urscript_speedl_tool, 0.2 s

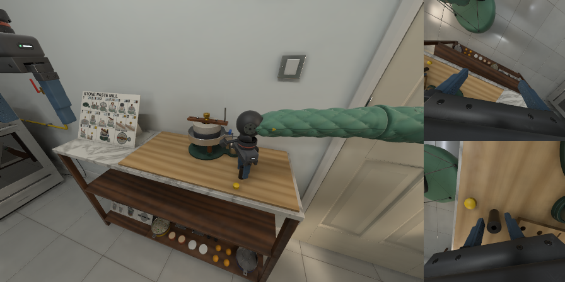R 126 398 432, 0 100 0, -20 0 98, 44. L -324 93 248, 0 100 0, -100 0 6, 110. Camera 447, 0 51 86, 100 0 0

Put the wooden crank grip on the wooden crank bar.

speedl(in_tool([-0.001, -0.001, -0.003, 0.00, 0.00, 0.00]), a=5) # right
rq_move(245) # right
speedl(in_tool([0.000, 0.000, 0.000, 0.00, 0.00, 0.00]), a=5) # left
rq_move(0) # left
